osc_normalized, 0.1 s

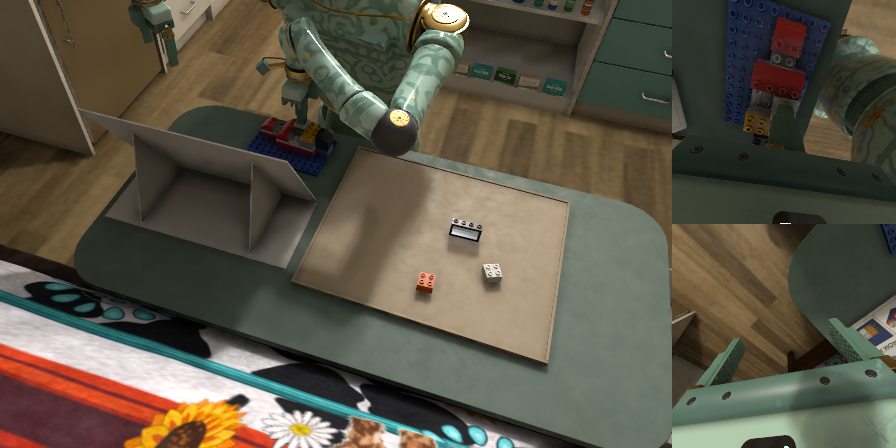R 454 -332 182, 0 0 -100, 35 94 0, 110. L 385 8 73, 1 0 -100, -99 -15 -1, 0. Base. Camera 1272 590 957, -56 -31 -77, -50 87 2

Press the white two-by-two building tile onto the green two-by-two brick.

[0.000, 0.000, 0.000, 0.000, 0.000, 0.000, -1.00, 0.000, -0.002, 0.032, 0.000, 0.000, 0.000, 1.00, 0.000, 0.000, 0.000]
